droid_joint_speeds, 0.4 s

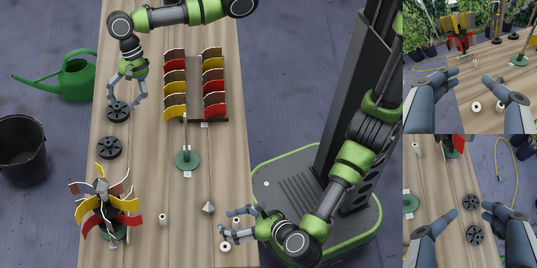R joints 10 26 65 33 -104 12, 667 -211 199, 49 30 -82, 81 -52 29, 41, tips 0 -30 146, 12 29 147, -12 29 147. L joints 32 9 66 57 -106 -22, 545 260 167, 70 -60 -38, -70 -67 -23, 40, tips 0 29 145, 12 -28 146, -12 -28 146. Torso joints 816. Base. Camera 873 844 1543, -23 -52 -82, -91 41 -1

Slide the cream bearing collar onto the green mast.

[0.00, 0.00, -0.05, -0.01, 0.04, -0.02, 0.67, 0.000, 0.000, 0.000, 0.000, 0.000, 0.000, 0.000, 0.000, 0.000, 0.00, 0.02, -0.07, -0.01, 0.03, -0.04, 0.69, 0.000, 0.000, 0.000, 0.000, 0.000, 0.000, 0.000, 0.000, 0.000, -0.083, 0.000, 0.000, 0.000]
